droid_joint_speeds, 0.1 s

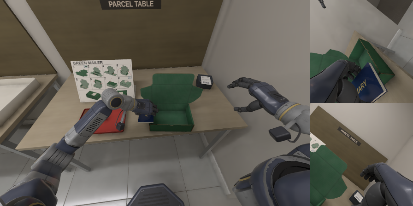R joints 80 32 -15 131 76 -91 -15, 382 -350 1149, 64 11 -76, 75 13 65, 75, tips 15 2 124, 21 92 125, 4 92 125, -12 92 122, -27 93 107. L joints 29 52 -65 99 62 -72 -52, 488 -2 956, 42 -4 -91, 11 99 0, 77, tips 15 -1 125, 21 -94 126, 4 -94 126, -12 -89 121, -28 -91 109. Torso joints 587. Base. Head -6 47. Camera 112 -9 1448, 68 -8 -73, -11 -99 0

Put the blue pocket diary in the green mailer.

[0.00, 0.00, 0.00, 0.00, 0.00, 0.00, 0.00, 0.22, 0.000, 0.000, 0.000, 0.000, 0.000, 0.000, 0.000, 0.000, 0.000, 0.000, 0.000, 0.000, 0.000, 0.000, 0.000, -0.85, 0.29, 0.02, -0.53, -0.14, 0.26, 0.46, 0.35, 0.000, 0.000, 0.000, 0.000, 0.000, 0.000, 0.000, 0.000, 0.000, 0.000, 0.000, 0.000, 0.000, 0.000, 0.000, 0.001, 0.000, 0.000, 0.00, 0.00, 0.00]
